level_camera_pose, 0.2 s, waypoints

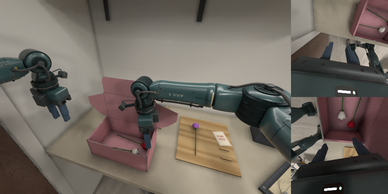R 11 402 338, 10 99 -10, 2 10 99, 79. L -316 320 362, 0 100 -1, 95 0 -30, 40. Base. Camera 548, 0 54 84, 100 0 0
R503600335510599490502510599079 L421580341500600499595500470040 B500500500

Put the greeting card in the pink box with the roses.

R515595331510599491480511597079
